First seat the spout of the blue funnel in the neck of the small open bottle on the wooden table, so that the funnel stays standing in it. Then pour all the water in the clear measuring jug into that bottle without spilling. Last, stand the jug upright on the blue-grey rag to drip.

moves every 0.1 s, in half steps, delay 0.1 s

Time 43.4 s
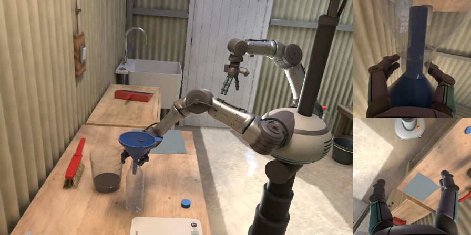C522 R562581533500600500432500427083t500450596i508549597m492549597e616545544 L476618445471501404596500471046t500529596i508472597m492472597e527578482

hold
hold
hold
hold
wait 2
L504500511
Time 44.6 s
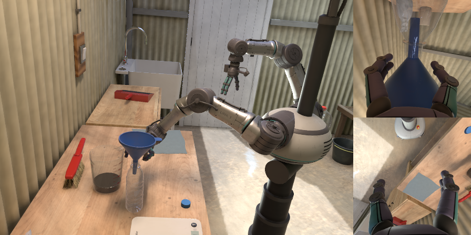C522 R562581533500600500432500427083t500450596i508549597m492549597e616545544 L479618456471502404596500471060t500536596i508465597m492465597e529578486

L517502566513492502500
L511500555524486507500
L502498542536482511500
L496496531544478512500
L493496524550476514500
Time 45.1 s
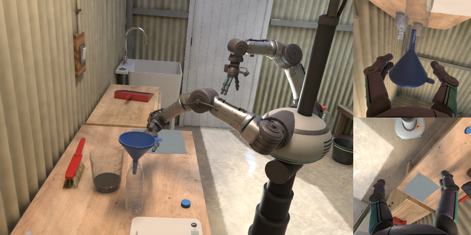C522 R562581533500600500432500427083t500450596i508549597m492549597e616545544 L482619471481521404598511483060t500536596i508465597m492465597e531580490

L493498522550476516500
L491498522550478516500
L489498523551478518500
L486500522549478519500
L486500520549478519500
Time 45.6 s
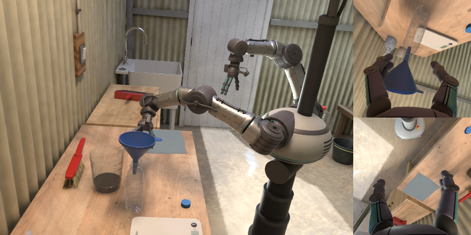C522 R562581533500600500432500427083t500450596i508549597m492549597e616545544 L480619478494561421595527513060t500536596i508465597m492465597e529578485

L484500521550478521500
L482502521550478521500
L479504520550480521500
L478504521550480521500
L476504521550478521500e492486460
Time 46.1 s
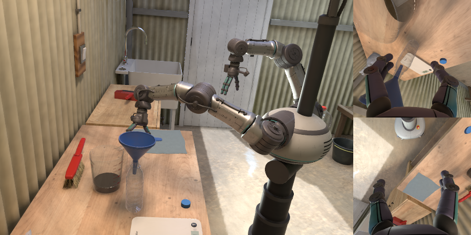C522 R562581533500600500432500427083t500450596i508549597m492549597e616545544 L475620484492589456584530545060t500536596i508465597m492465597e527574478

L473506520550478521500
L471508519550478521500
L469508521548478521500
L469508521546478522500
L472510518543480519500
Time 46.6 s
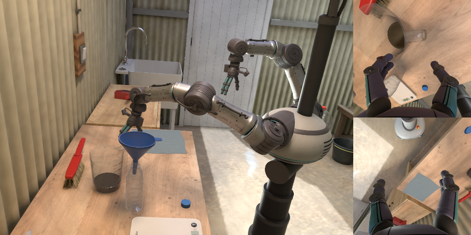C522 R562581533500600500432500427083t500450596i508549597m492549597e616545544 L467623491478598497567517573060t500536596i508465597m492465597e525571468

L479508512532486514500
L486504509520490510500
L493502505
hold
hold
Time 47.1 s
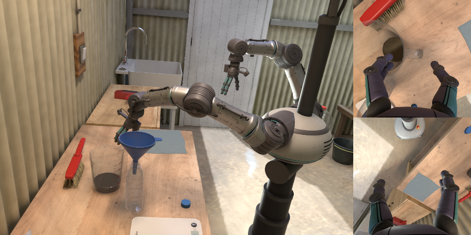C522 R562581533500600500432500427083t500450596i508549597m492549597e616545544 L462624494468594514557507582060t500536596i508465597m492465597e524571463

hold
L501506502t500499500
L499516503t500493500i500504500m500504500
L496530506t500498500i500501500m500501500
L496538506t500497500i500502500m500502500
L496540506t500502500i500499500m500499500
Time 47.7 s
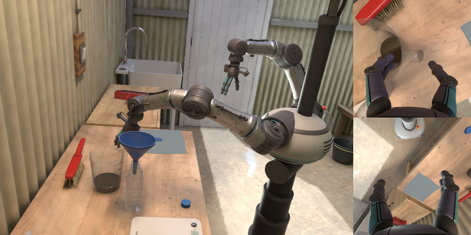C522 R562581533500600500432500427083t500450596i508549597m492549597e616545544 L462630495468594514558507581054t500532596i508467597m492467597e523574465

L495538504m500499500
L492534503m500499500
L494528502t500499500i500501500m500501500
L498518501t500496500i500504500m500504500
L498510501t500495500
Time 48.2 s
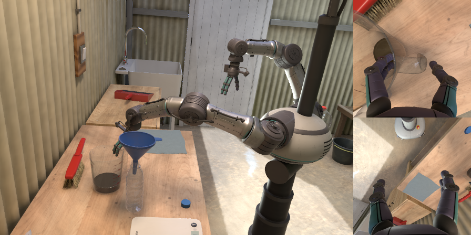C522 R562581533500600500432500427083t500450596i508549597m492549597e616545544 L460638495468594514558507581055t500533596i508467597m492467597e522580467

Li500504500m500505500
Li500504500m500505500
Li500505500m500505500
L502500499m500505500
Lt500498500i500499500m500500499
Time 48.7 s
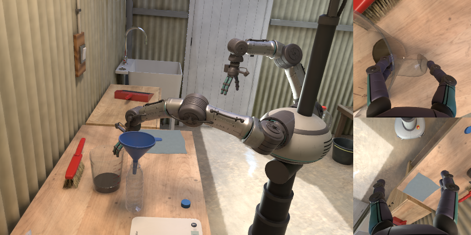C522 R562581533500600500432500427083t500450596i508549597m492549597e616545544 L460639495468594514558507581046t500529596i508471597m492472597e521581467

L501500502t500496499i500504499m500504499
Lt500483497i500513498m500513498
L500500500t500473492i500523495m500523495
L500500500t500471489i500525493m500525493
Lt500469487i500527492m500526492
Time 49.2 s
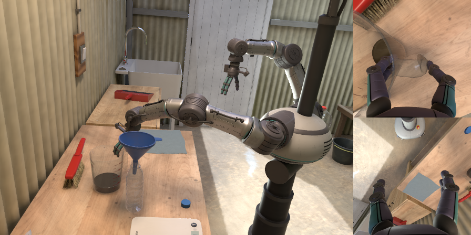C522 R562581533500600500432500427083t500450596i508549597m492549597e616545544 L460639496468594514558507581042t500527596i508473597m492474596e521581467

Lm500526492
Lt500470488
L500500500
hold
hold
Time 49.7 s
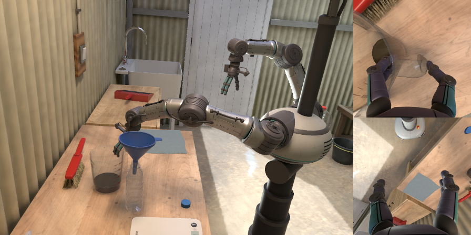C522 R562581533500600500432500427083t500450596i508549597m492549597e616545544 L460639496468594514558507581042t500526596i508473597m492474596e521581467

L500494500
L500486500
L500474500
L502464499
L502466499
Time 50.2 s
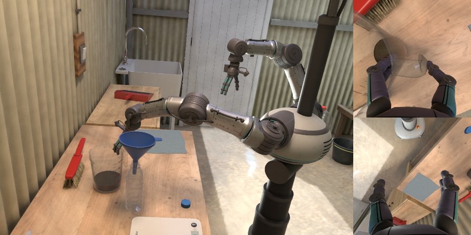C522 R562581533500600500432500427083t500450596i508549597m492549597e616545544 L460636496469594514558507581042t500526596i508473597m492474597e522580467

L502476499
L500486500
hold
hold
hold
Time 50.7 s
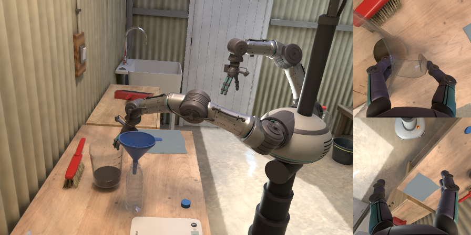C522 R562581533500600500432500427083t500450596i508549597m492549597e616545544 L460632496469594515558507581042t500526596i508473597m492474597e522577467

L502488499
L503478501
L506462506499500503500
L512448511
L522434520500502500500
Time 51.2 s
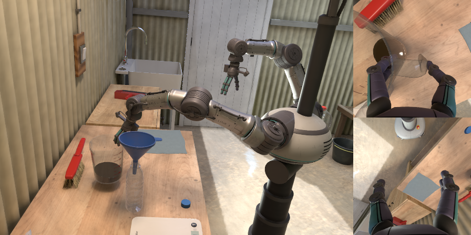C522 R562581533500600500432500427083t500450596i508549597m492549597e616545544 L461626496468594515558507581042t500526596i508473597m492474597e523575467

L530428530e517462500
L536426536505496496500e518464502
L539424539512492492500e520466503
L541424539519488489500e518466504
L542424536523484488500
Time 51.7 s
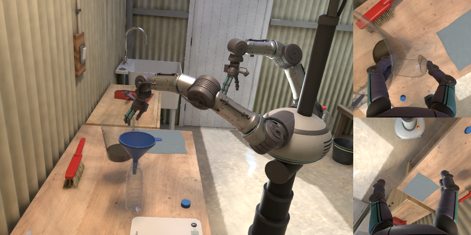C522 R562581533500600500432500427083t500450596i508549597m492549597e616545544 L469607505472594520555498583042t500526596i508473597m492474597e528565467

L544424529523482488500
L545424520523480488500
L549424508523476488500
L554428496526474489500
L553438481528476490500
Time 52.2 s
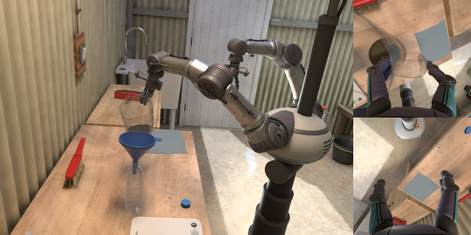C522 R562581533500600500432500427083t500450596i508549597m492549597e616545544 L482587511478590537536472589042t500526596i508473597m492474597e535555463

L548446466528478490500
L531456455527484493500
L514464449527490493500
L500472445527496493500e489532419
L491474444527500493500e466564415
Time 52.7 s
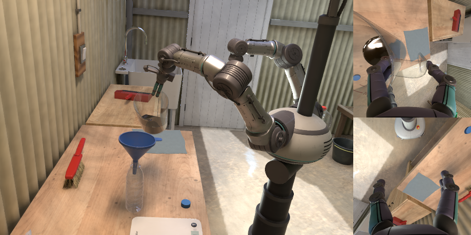C522 R562581533500600500432500427083t500450596i508549597m492549597e616545544 L490575501478580557519447582042t500526596i508473597m492474597e543549445

L488474447525500493500e463572430
L488476453523498494500e475560452
L492482467518500496500e487540470
L497486480512500498500e496526482
L499492492506500500500e499512492
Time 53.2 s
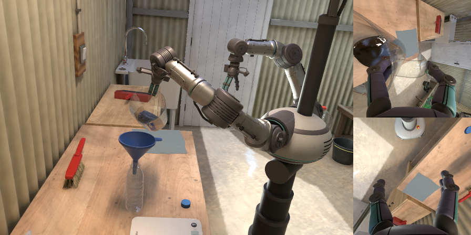C522 R562581533500600500432500427083t500450596i508549597m492549597e616545544 L487570489482567572516430569041t500526596i508473597m492474597e536564429

L501496497e501502497
Le502500499
hold
hold
L502498499502500499500
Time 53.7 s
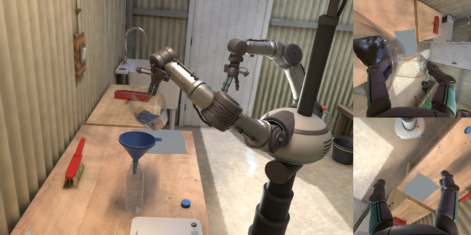C522 R562581533500600500432500427083t500450596i508549597m492549597e616545544 L487569489482566573516429568041t500526596i508473597m492474597e536565428

hold
hold
hold
hold
hold
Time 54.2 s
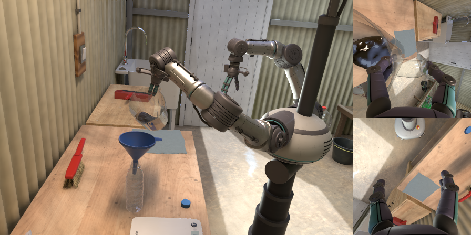C522 R562581533500600500432500427083t500450596i508549597m492549597e616545544 L487569489482565574516428567041t500526596i508473597m492474597e536565428

hold
hold
hold
hold
hold
